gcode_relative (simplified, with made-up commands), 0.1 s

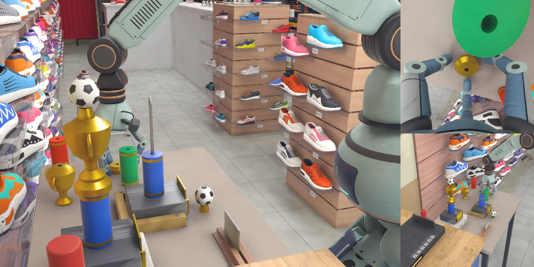R 572 2 19, -1 0 -100, 98 19 -1, 62, tips 0 -39 146, 34 20 147, -34 19 146. Base. Camera 362 886 409, 2 -94 -34, -100 -2 0

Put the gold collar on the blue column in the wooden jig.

G91 G1 X-0.1 Y0.0 Z-2.3 A0.0 B0.0 C0.0 S62.4
